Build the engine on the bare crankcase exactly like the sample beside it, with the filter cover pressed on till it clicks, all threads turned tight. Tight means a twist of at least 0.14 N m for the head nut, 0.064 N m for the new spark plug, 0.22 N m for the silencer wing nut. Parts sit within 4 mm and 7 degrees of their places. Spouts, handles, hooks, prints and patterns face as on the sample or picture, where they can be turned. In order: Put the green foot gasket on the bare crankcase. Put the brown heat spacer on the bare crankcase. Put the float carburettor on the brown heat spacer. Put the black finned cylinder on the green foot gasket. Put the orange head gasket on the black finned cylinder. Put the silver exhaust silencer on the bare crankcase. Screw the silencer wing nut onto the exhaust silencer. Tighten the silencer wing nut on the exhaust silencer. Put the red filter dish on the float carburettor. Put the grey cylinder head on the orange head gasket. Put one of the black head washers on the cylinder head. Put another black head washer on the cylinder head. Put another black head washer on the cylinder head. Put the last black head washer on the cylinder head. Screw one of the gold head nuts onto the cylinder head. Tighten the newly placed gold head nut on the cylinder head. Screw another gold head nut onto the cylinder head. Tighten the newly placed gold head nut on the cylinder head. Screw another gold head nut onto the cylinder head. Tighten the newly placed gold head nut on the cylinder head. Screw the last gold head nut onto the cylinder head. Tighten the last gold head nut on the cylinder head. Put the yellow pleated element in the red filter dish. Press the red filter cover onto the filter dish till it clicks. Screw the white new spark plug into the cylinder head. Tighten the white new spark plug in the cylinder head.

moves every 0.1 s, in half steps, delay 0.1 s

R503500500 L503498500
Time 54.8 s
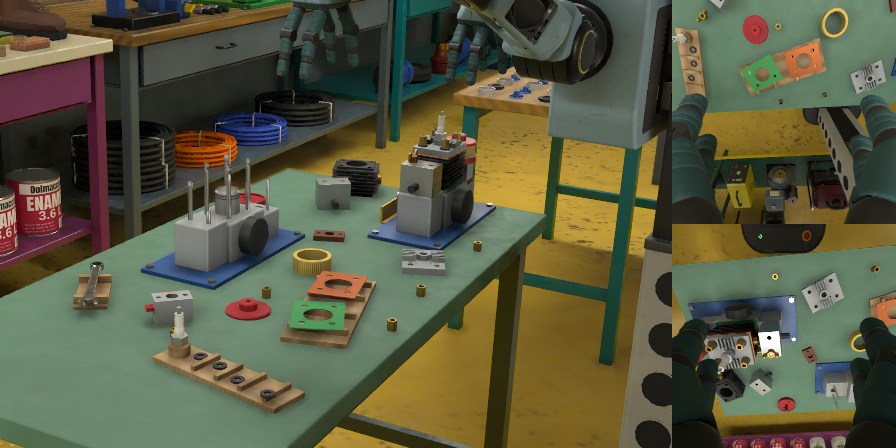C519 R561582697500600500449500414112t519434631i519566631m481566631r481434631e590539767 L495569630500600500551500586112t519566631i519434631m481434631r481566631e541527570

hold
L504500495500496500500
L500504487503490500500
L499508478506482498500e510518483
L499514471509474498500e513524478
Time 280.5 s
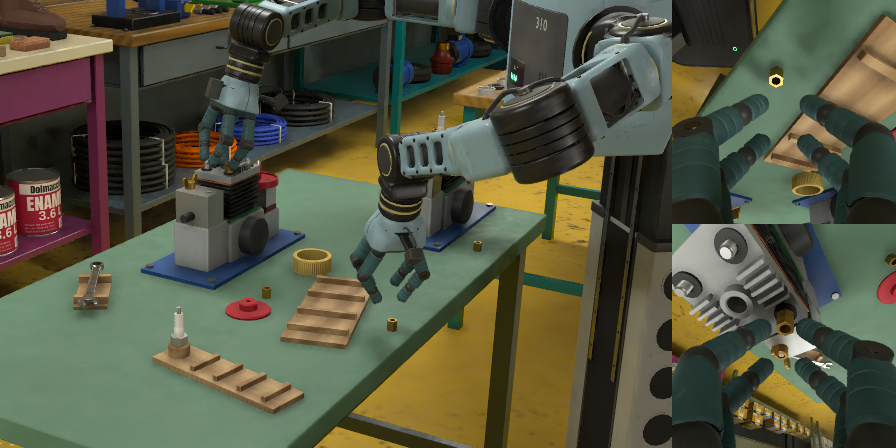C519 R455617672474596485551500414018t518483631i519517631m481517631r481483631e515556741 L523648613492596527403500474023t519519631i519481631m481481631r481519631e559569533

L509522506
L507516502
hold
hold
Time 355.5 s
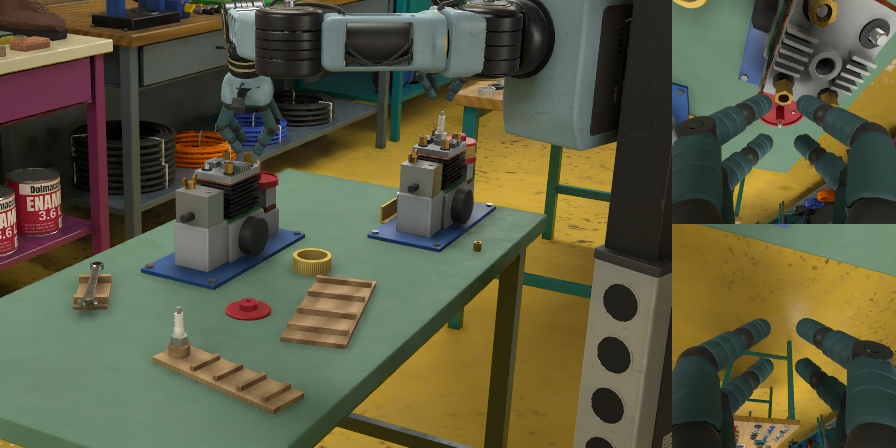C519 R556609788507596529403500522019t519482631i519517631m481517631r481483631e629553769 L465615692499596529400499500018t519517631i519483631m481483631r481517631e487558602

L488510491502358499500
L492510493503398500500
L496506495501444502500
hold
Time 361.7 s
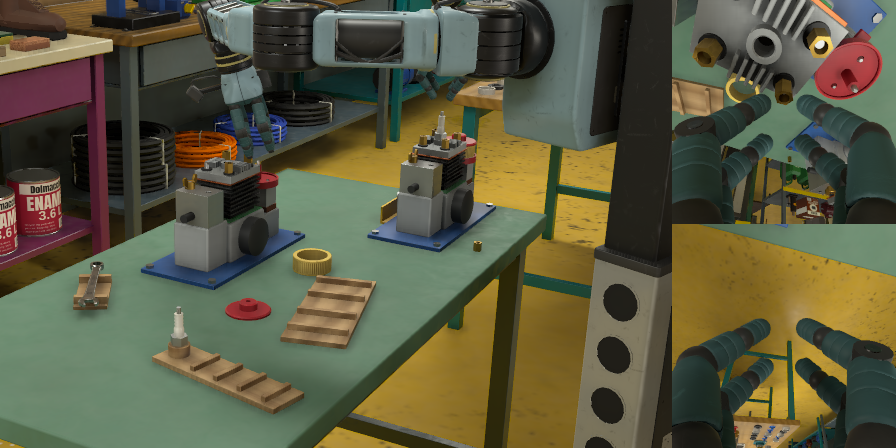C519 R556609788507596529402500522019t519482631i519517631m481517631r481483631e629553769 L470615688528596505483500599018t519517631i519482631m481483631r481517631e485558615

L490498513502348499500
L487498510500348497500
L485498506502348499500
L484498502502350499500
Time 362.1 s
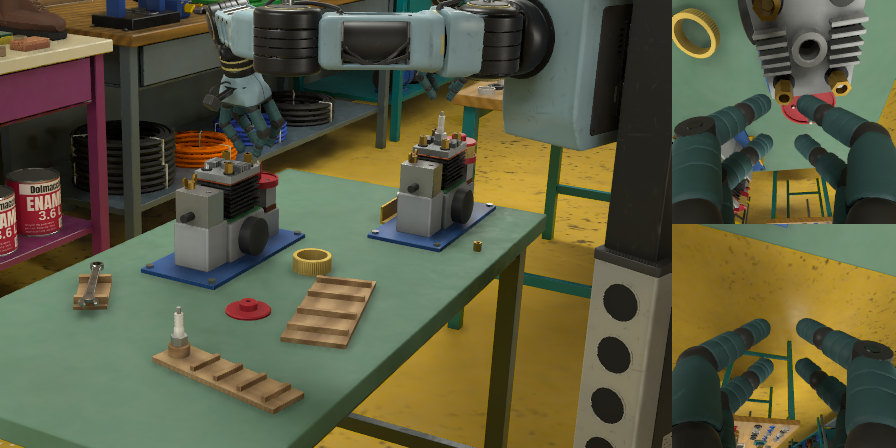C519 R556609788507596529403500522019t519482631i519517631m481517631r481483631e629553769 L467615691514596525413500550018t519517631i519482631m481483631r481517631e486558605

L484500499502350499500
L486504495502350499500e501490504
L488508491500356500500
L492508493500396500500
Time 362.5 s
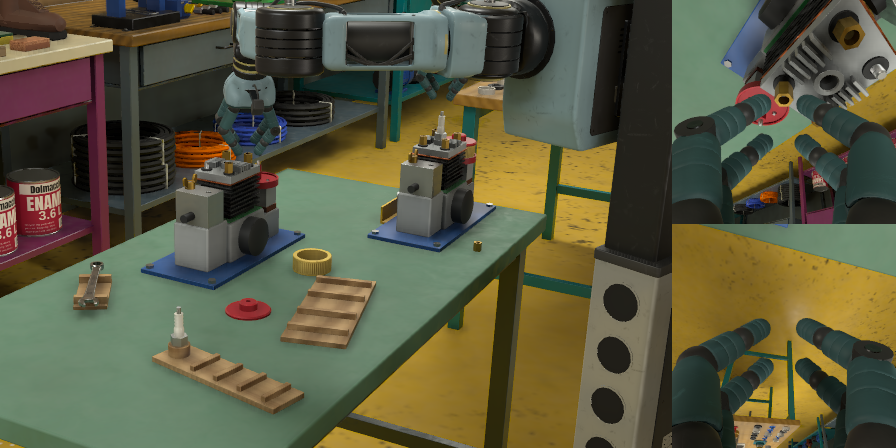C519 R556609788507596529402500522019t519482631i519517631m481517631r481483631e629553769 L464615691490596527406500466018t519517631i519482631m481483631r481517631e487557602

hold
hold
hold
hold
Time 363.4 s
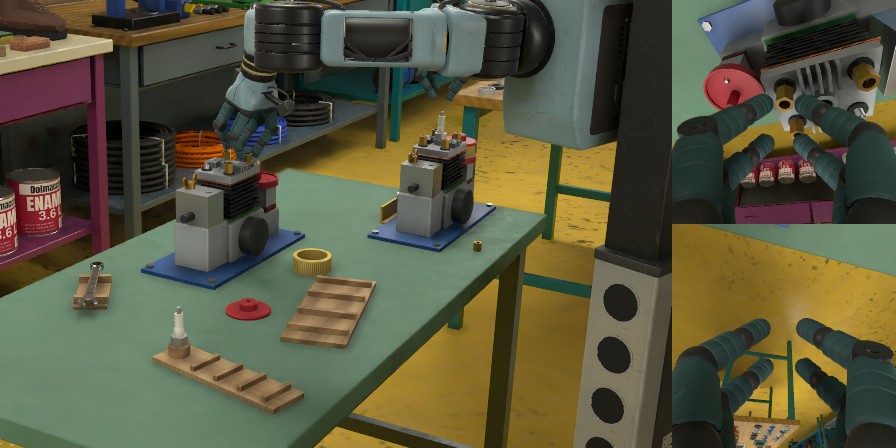C519 R556609788507596529402500522019t519482631i519517631m481517631r481483631e629553769 L462616690479596520430500428013t519514631i519485631m481485631r481515631e486556604

L503500498500504500500t500497499i500506498m500505498r500495498
L503500500500512500500t500494497i500511495m500510496r500491496
L507498502500552500500t500492497i500512495m500512495r500489495
L512498506500598500500t500493497m500508496
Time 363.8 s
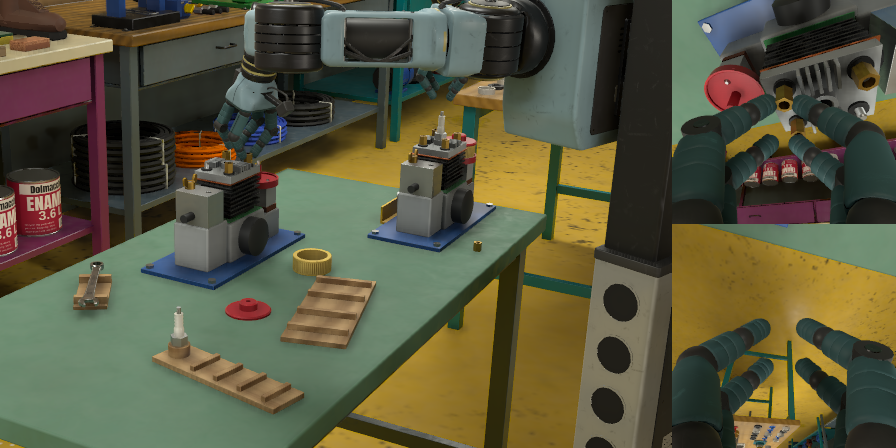C519 R556609788507596529402500522019t519482631i519517631m481517631r481483631e629553769 L463617690480596521428500431009t519513630i519487631m481490630r481510630e486556603

L516498505500632500500i500512496m500505498r500494498
L518498504500646500500i500512495m500505498
L520498500501650502500
L520498497503652500500e491502532
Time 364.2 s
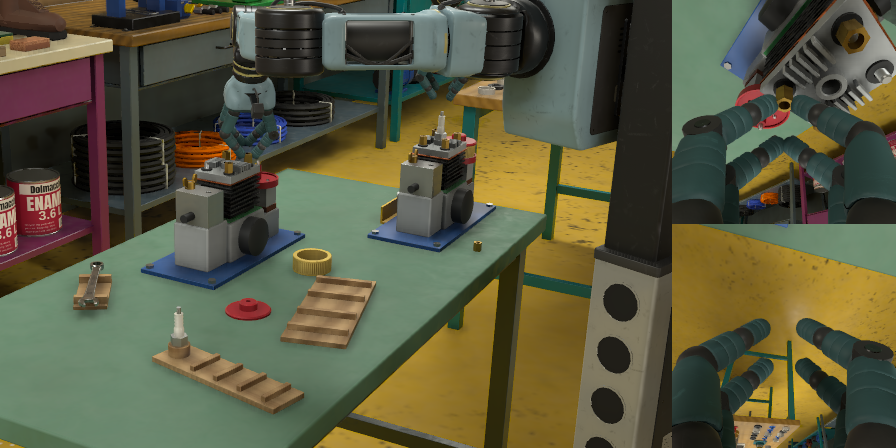C519 R556609788507596529402500522019t519482631i519517631m481517631r481483631e629553769 L465617691497596528401500487008t519512630i519488631m481494628r481506628e487557602

L520498493503652500500
L517498490500652500500
L515498487500652500500
L513498483500652500500
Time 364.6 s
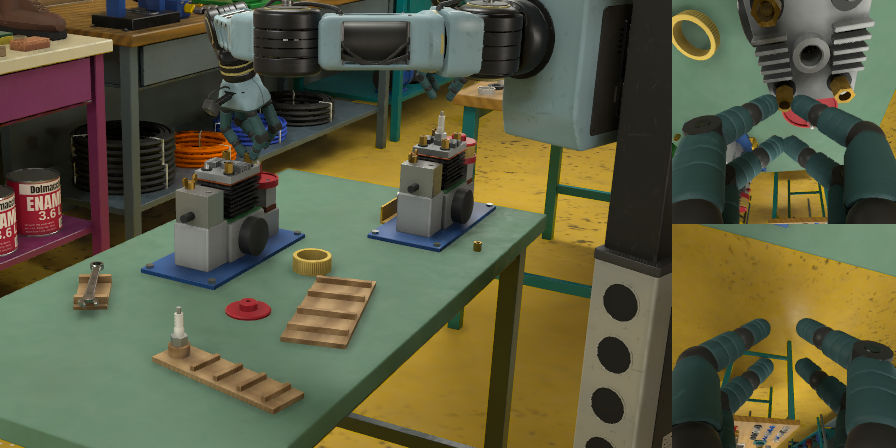C519 R556609788507595529402500522019t519482631i519517631m481517631r481483631e629553769 L468617690520596521427500568008t519513630i519488630m481494628r481506628e486558607

L509498481502652499500
L506498481502652499500
L501498482500652500500e501496559
L499498481501652502500e501490552
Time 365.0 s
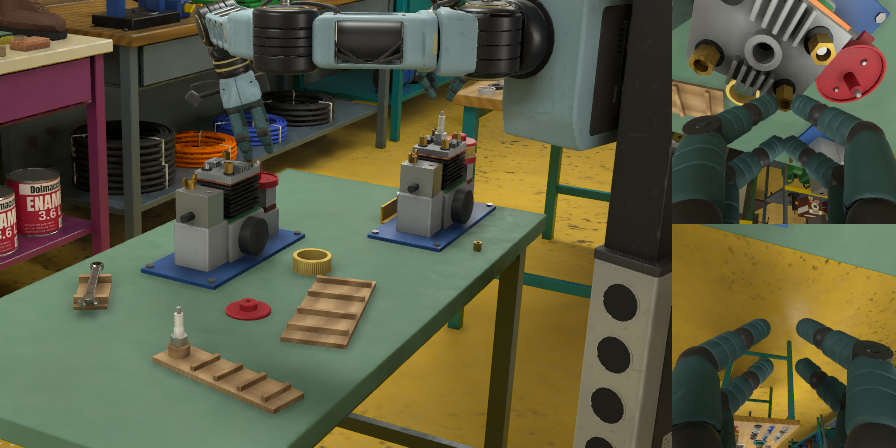C519 R556609788507596529402500522019t519482631i519517631m481517631r481483631e629553769 L469617687530595499505500600008t519513630i519488630m481494628r481506628e485559618

L494498482501652502500e501488542
L491498484500652500500e502488533
L487498490498652501500
L484498492500652503500
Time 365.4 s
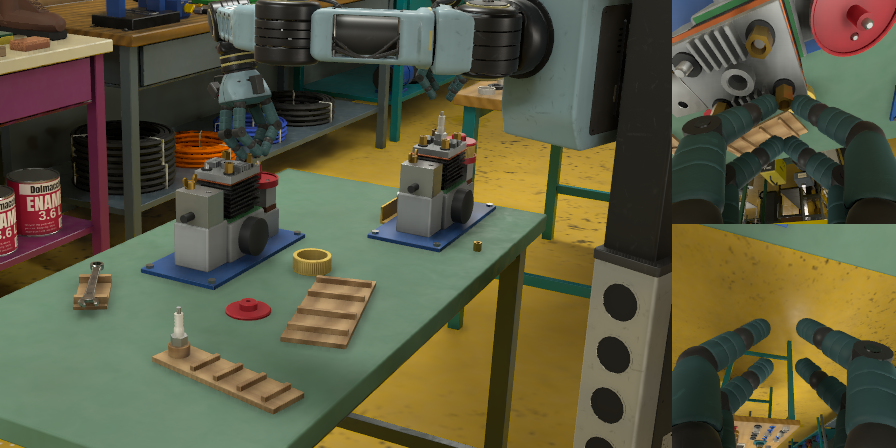C519 R556609788507596529402500522019t519482631i519517631m481517631r481483631e629553769 L468617684518596477580499560008t519512630i519488631m481494628r481506628e485557624

L485498496500652503500
L484498499501652502500
L485498503500652500500
L486498508500652500500
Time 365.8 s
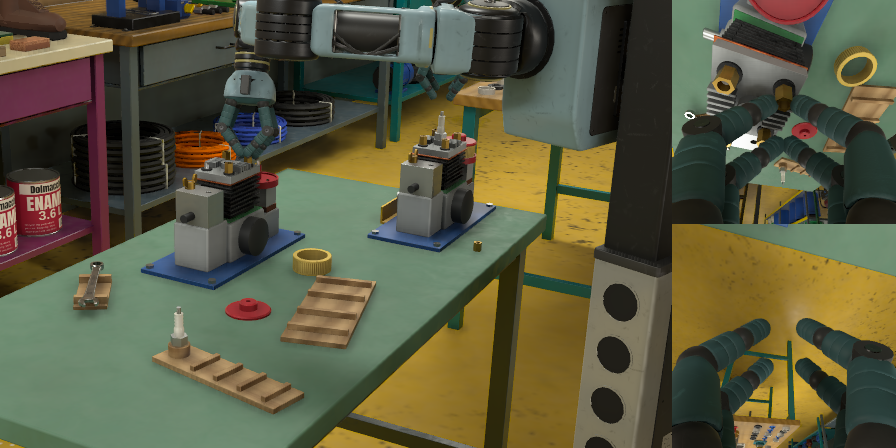C519 R556609788507596529403500522019t519482631i519517631m481517631r481483631e629553769 L464617683493596472597500477008t519512630i519488631m481494628r481506628e485556624

L490498513498652501500
L495498514500644503500e501492454
L497498510500602500500
L501498504500556500500
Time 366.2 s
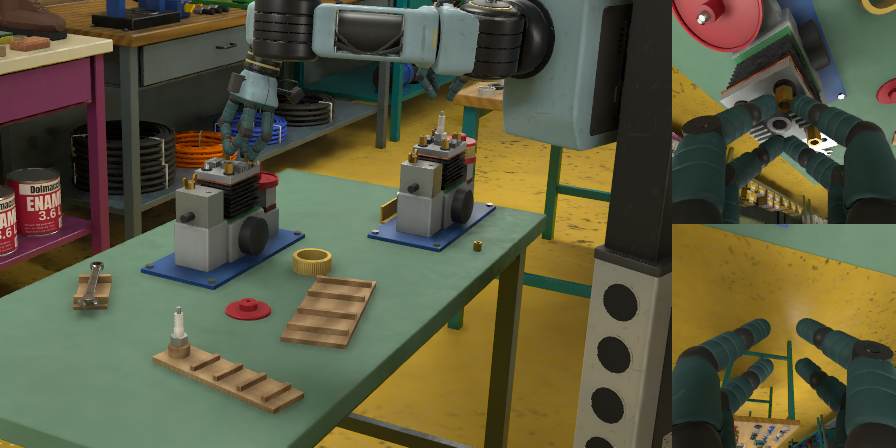C519 R556609788507596529402500522019t519482631i519517631m481517631r481483631e629553769 L462617686474596487545500411008t519512630i519488631m481494628r481506628e485555617

hold
hold
hold
hold
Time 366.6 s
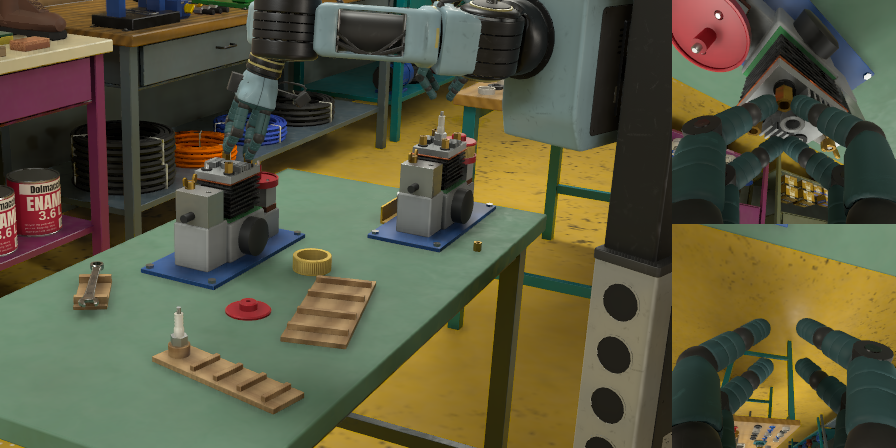C519 R556609788507596529402500522019t519482631i519517631m481517631r481483631e629553769 L461617687471596494522500402008t519512630i519488631m481494628r481506628e485554614

L503494498500494500500t500497499i500506498m500503499r500497499
L502490496500482500500t500501500i500501500m500499500r500499500
L504488492500444500500t500502500i500498500m500498500r500502500
L506488488500402500500t500503500i500498500m500497500r500503500
L511492484500372500500
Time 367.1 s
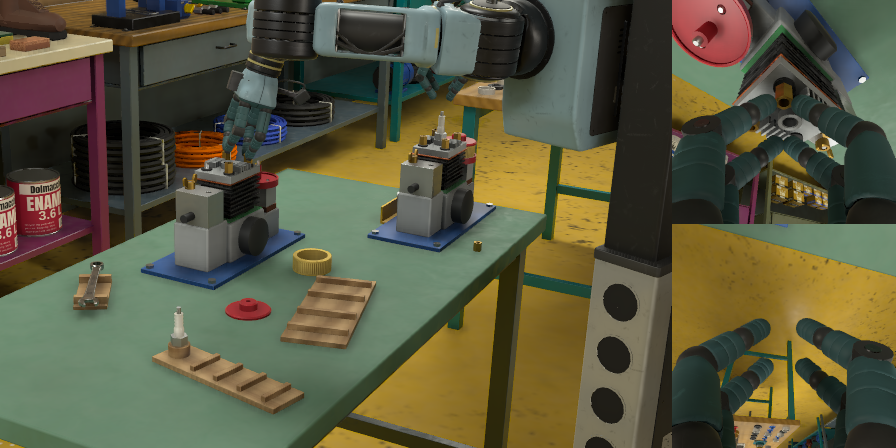C519 R556609788507596529402500522019t519482631i519517631m481517631r481483631e629553769 L461616686472596491532500405011t519513630i519487631m481492629r481507629e485554615

L513496488500360500500i500497500m500496501r500505501
L517498490500356500500t500501501m500494502r500506502
L518498491500354500500t500501501m500494502r500507502e501506539
L521498495498354501500t500501501m500495502e501508529
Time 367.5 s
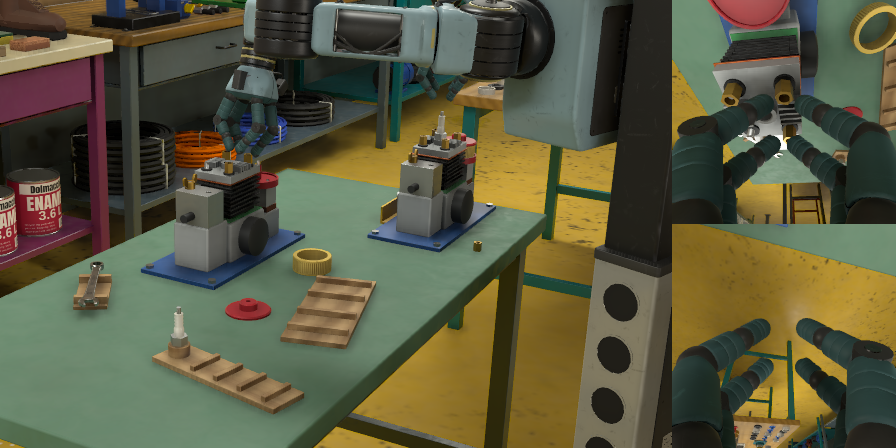C519 R556609788507596529402500522019t519482631i519517631m481517631r481483631e629553769 L463615684487596474589500455015t519516630i519484631m481489629r481511629e485555622

L520498500498356501500t500501500i500499500m500496501r500504501e503508520
L520500503498356501500t500501500e500512507
L518500507500356500500e498512497
L516498511500356500500e499508481
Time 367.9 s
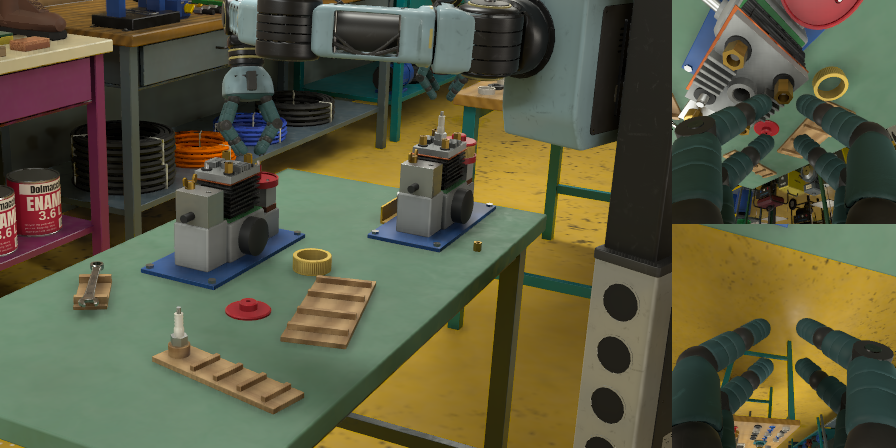C519 R556609788507596529402500522019t519482631i519517631m481517631r481483631e629553769 L467615683511596473593500536018t519517631i519483631m481484631r481516631e485556625

L514498512500354500500e497504470
L510498513500354500500
L506498515500354500500
L502498516500356500500
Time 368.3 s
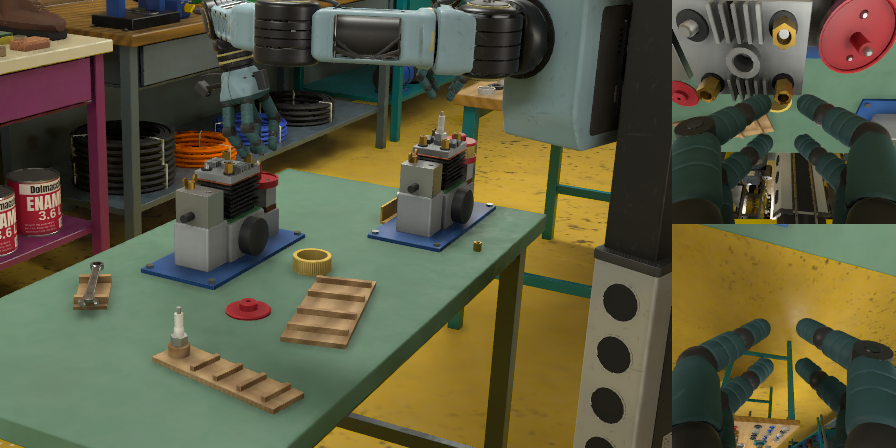C519 R556609788507596529402500522019t519482631i519517631m481517631r481483631e629553769 L469615686527596490535500594018t519517631i519483631m481483631r481517631e485557621

L499498516500356500500
L496498515500356500500
L492498513502354499500
L488504511502354499500
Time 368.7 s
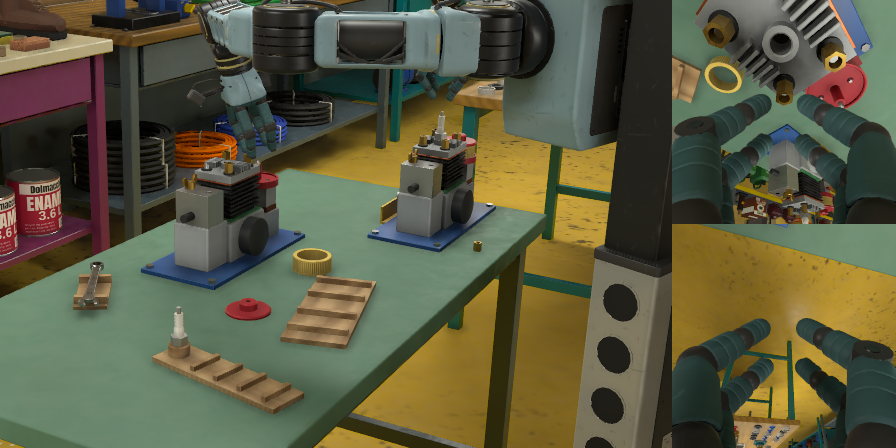C519 R556609788507596529402500522019t519482631i519517631m481517631r481483631e629553769 L469615690524596516445500583018t519517631i519483631m481483631r481517631e485558609

L488510507502362499500
L491510502502402499500e504496475
L496504501502446499500e502494489
L500500500
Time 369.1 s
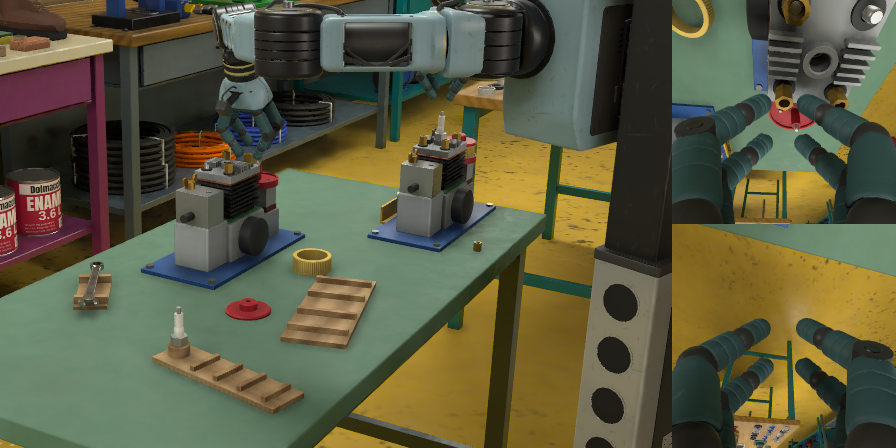C519 R556609788507596529402500522019t519482631i519517631m481517631r481483631e629553769 L466617691508596528404500527018t519517631i519483631m481483631r481517631e486558603

hold
hold
hold
Lt500495500i500505500m500504500r500496500
hold
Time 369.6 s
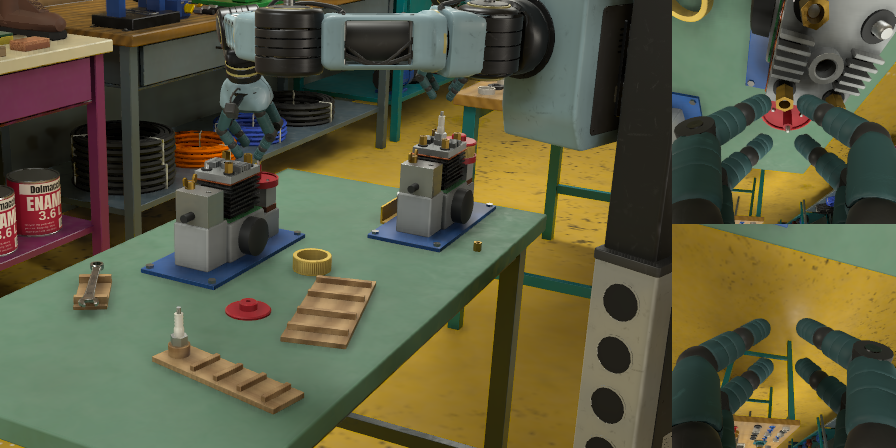C519 R556609788507596529402500522019t519482631i519517631m481517631r481483631e629553769 L466617691507596529403500523018t519517631i519483631m481483631r481517631e486557603

Li500505500m500504500r500496500
L502500499500502500500t500499500i500501500m500501500r500499500
L503500498500504500500t500497499i500505498m500505498r500495498
L503500498500512500500t500494497i500510495m500509496r500491496
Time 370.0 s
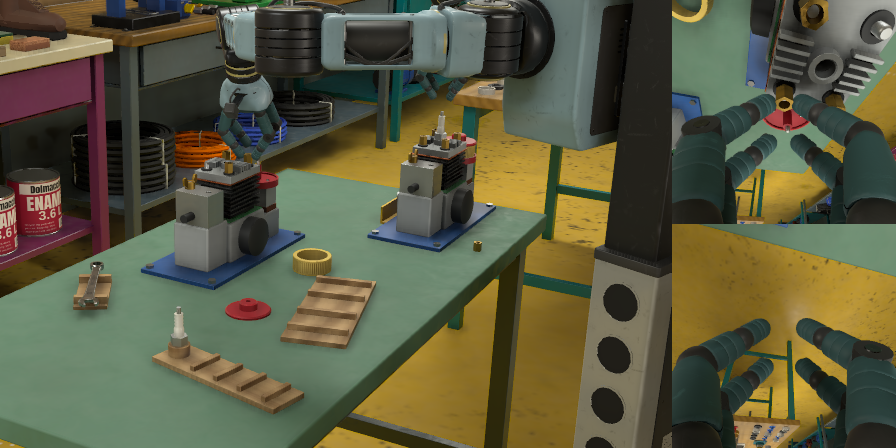C519 R556609788507596529402500522019t519482631i519517631m481517631r481483631e629553769 L466617691507596529403500523011t519514631i519486631m481487631r481513631e486557603

L508500497500550500500t500492496i500512494m500511495r500489495
L514498495498592501500i500511495
L517498493500626500500t500492497i500512495m500506498r500494498
L516498488500640500500
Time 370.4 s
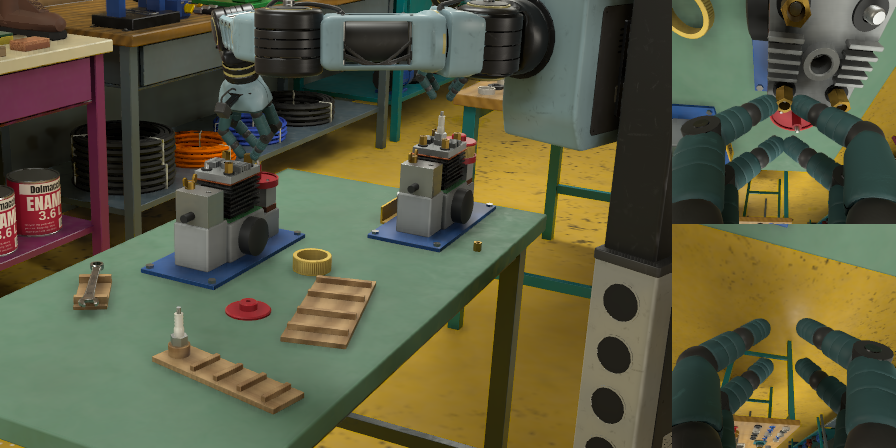C519 R556609788507596529403500522019t519482631i519517631m481517631r481483631e629553769 L467617691513596526411500545008t519512630i519488630m481493628r481506628e486558605

L514498485500644500500
L511498482500646500500e493498568
L507498482500646500500
L503498480500646500500
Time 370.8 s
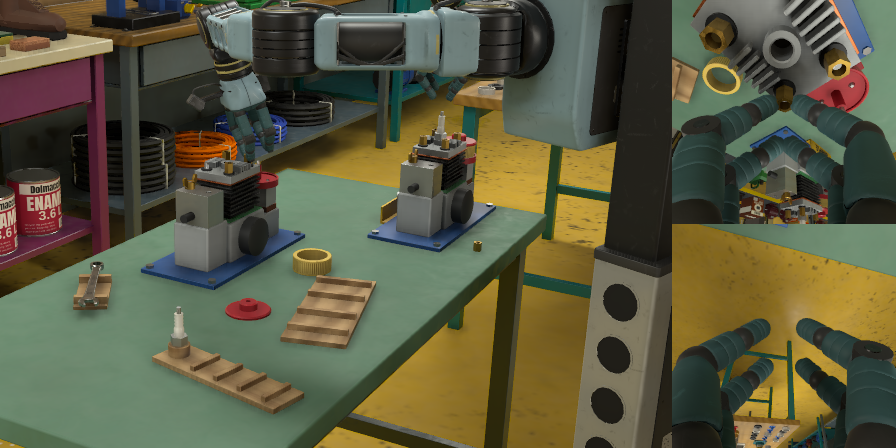C519 R556609788507596529402500522019t519482631i519517631m481517631r481483631e629553769 L469617689528596508472500596008t519513630i519488630m481494628r481506628e485559614

L499498481500646500500
L497498482500644500500
L493498483500644500500
L489498486500644500500
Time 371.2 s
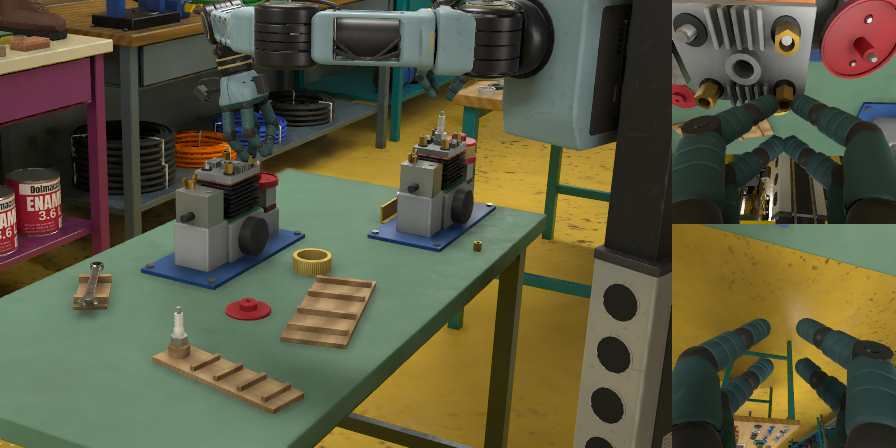C519 R556609788507596529402500522019t519482631i519517631m481517631r481483631e629553769 L469617685523596482561500579008t519512630i519488630m481494628r481506628e485558624

L487498490500646500500e500488517
L487498492500646500500e500486507
L485498496500646500500e500482497
Re496498498 L484498499500646500500e497488485
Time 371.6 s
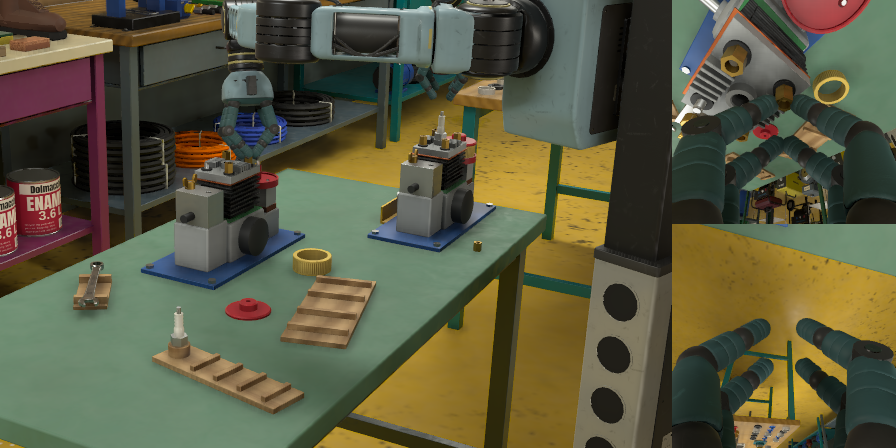C519 R556609788507596529403500522019t519482631i519517631m481517631r481483631e629553769 L466617683505596471599500517008t519512630i519488630m481494628r481506628e485557625

L485498503500646500500
L486498508500644500500
L490498510500644500500
L494498512500638500500
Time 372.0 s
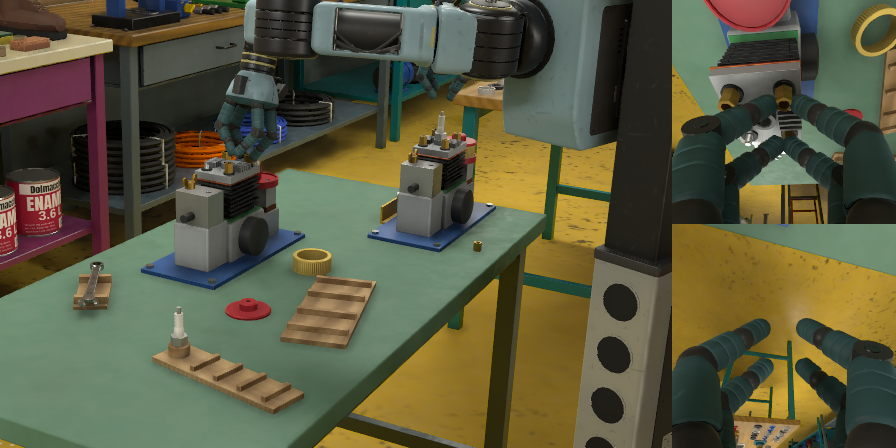C519 R556609788507596529403500522019t519482631i519517631m481517631r481483631e629552769 L462617684480596479571500430008t519512630i519488630m481494628r481506628e485555619

L497498510500598500500
L501498504500554500500
hold
hold
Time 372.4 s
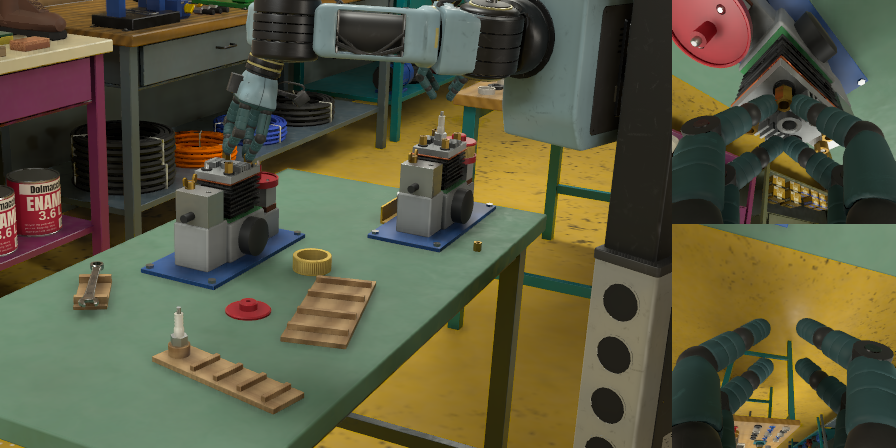C519 R556609788507596529402500522019t519482631i519517631m481517631r481483631e629552769 L461617686472596492526500403008t519512630i519488630m481494628r481506628e485555614

hold
hold
L503494498500494500500t500497499i500506498m500503499r500497499
L503492498500482500500t500501500i500501500m500499500r500499500
L504488492500442500500t500502500i500498500m500498500r500502500
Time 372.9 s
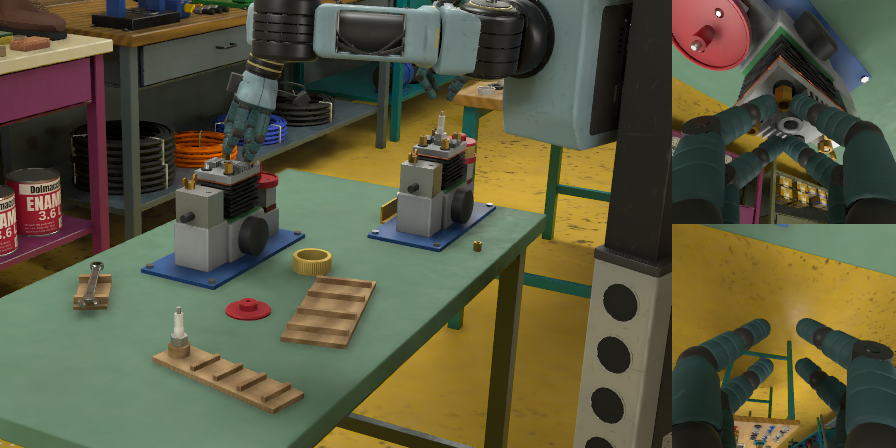C519 R556609788507596529402500522019t519482631i519517631m481517631r481483631e629552769 L461617686472596492526500403008t519512630i519487631m481494628r481506628e485555614

L506488488500402500500t500503500i500497500m500497500r500503500
L511490484500372500500r500503500e500498547
L515496487500360500500m500496500r500504500e501498549
L517498490498356501500t500501500m500495501r500506501e502502543
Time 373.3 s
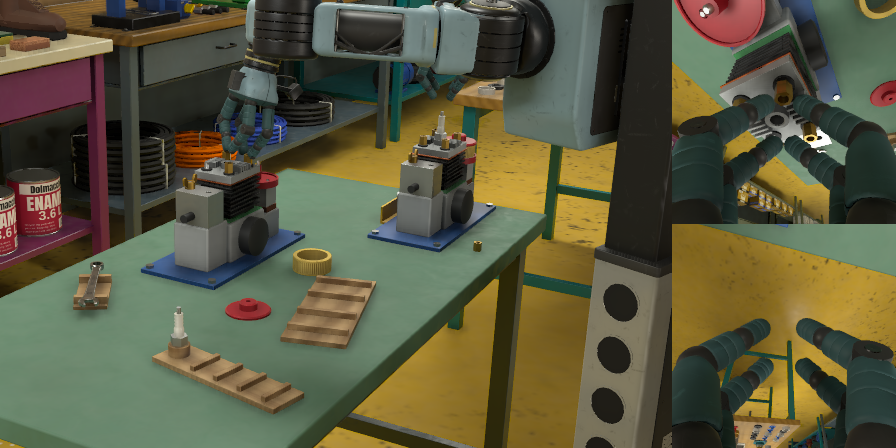C519 R556609788507596529402500522019t519482631i519517631m481517631r481483631e629552769 L462616684479596481566500425014t519515630i519485631m481491629r481509629e485555619

L518498494498356501500t500502501i500499500m500494502r500506502
L520498497498356501500i500499500m500495502r500506502
L520498500500356500500m500496502
L520500503500354500500i500499500
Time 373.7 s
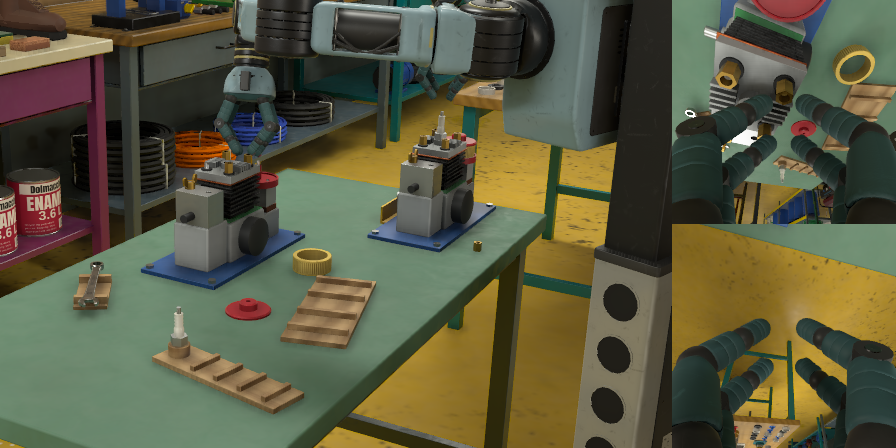C519 R556609788507596529402500522019t519482631i519517631m481517631r481483631e629553769 L465615683500596471600500498017t519517631i519484631m481486630r481514630e485555625

L518498507500354500500
L516500511498354501500m500499500
L512498513498356501500
L510498513500356500500m500499500e497504462
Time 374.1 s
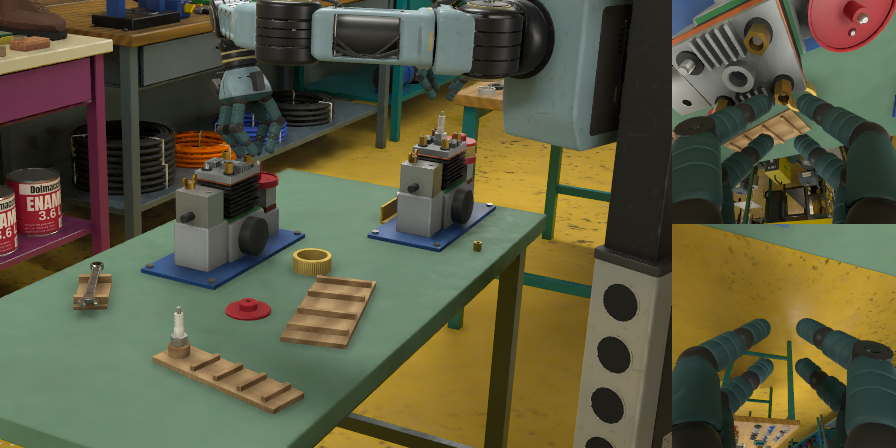C519 R556609788507596529402500522019t519482631i519517631m481517631r481483631e629553769 L469615685522596481568500574018t519517631i519483631m481483631r481517631e485558624

L506498515500356500500e500502453
L502498516500354500500e501498447
L497498517500354500500e504498445
L493498515502354499500
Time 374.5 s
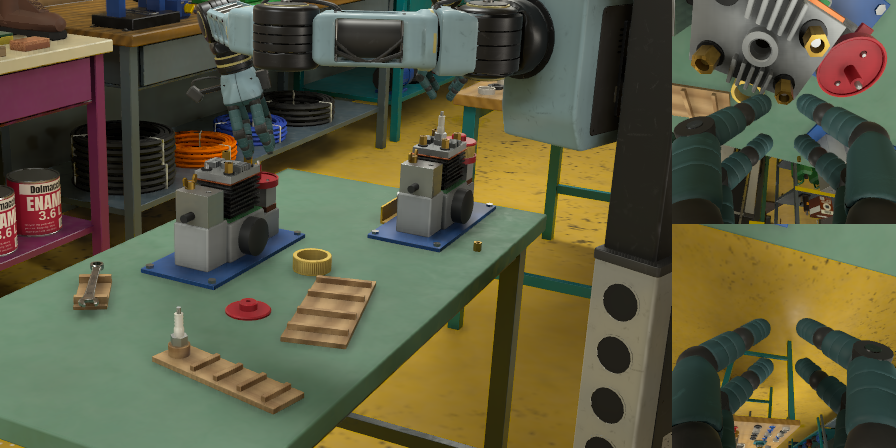C519 R556609788507596529402500522019t519482631i519517631m481517631r481483631e629553769 L470615688529596502491500600018t519517631i519483631m481483631r481517631e485558616

L492500513502356499500
L489506508502354499500
L489510506502362499500
L491508502502402499500
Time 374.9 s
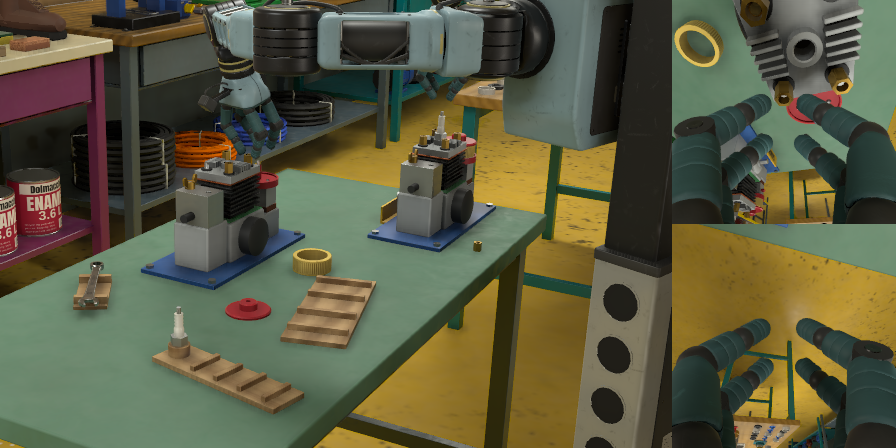C519 R556609788507596529403500522019t519482631i519517631m481517631r481483631e629552769 L468616691517596523419500559018t519517631i519483631m481483631r481517631e486558606

L496504501502446499500
hold
hold
hold
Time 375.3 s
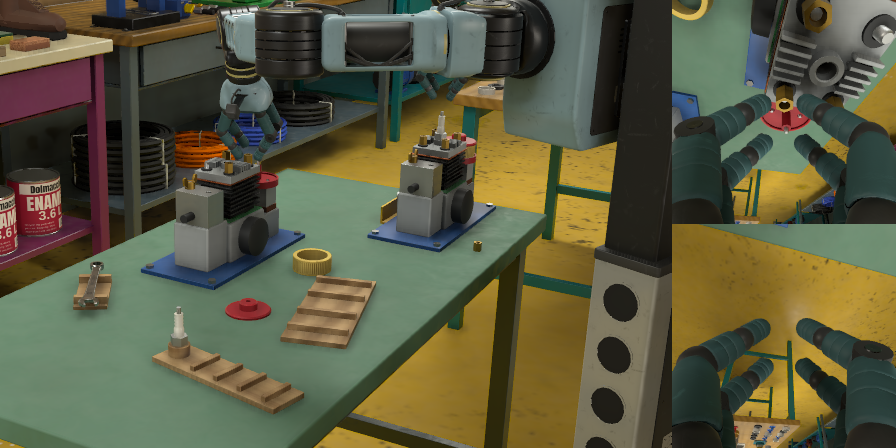C519 R556609788507596529402500522019t519482631i519517631m481517631r481483631e629553769 L466617691506596529402500519018t519517631i519483631m481483631r481517631e487558602

hold
L504498499498502501500t500494500i500505500m500505500r500496500
hold
L503498500500504500500m500505500
L502498499500504500500t500498499i500501500m500501500r500499500
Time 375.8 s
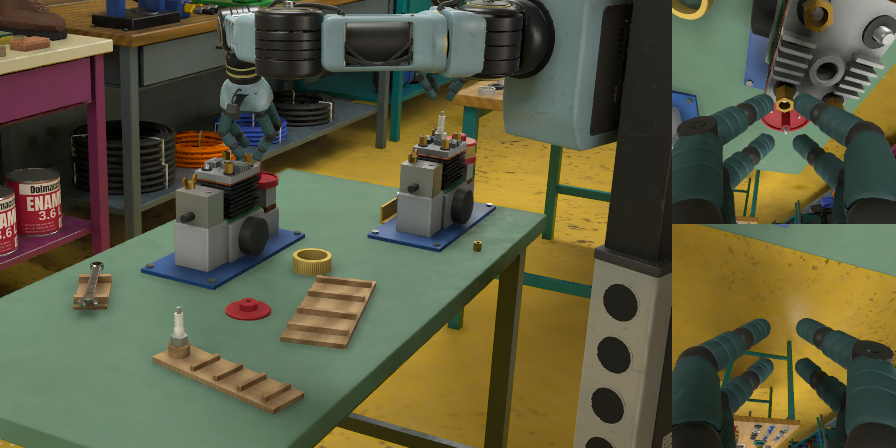C519 R556609788507596529402500522019t519482631i519517631m481517631r481483631e629552769 L466617691506596528402500520012t519514632i519485631m481485631r481515631e486558603

L503498498500504500500t500496498i500505498m500505498r500496498
L504498499500512500500t500493497i500510496m500509496r500491497
L509498498500550500500t500491496i500513494m500511495r500489495
L515498497500594500500
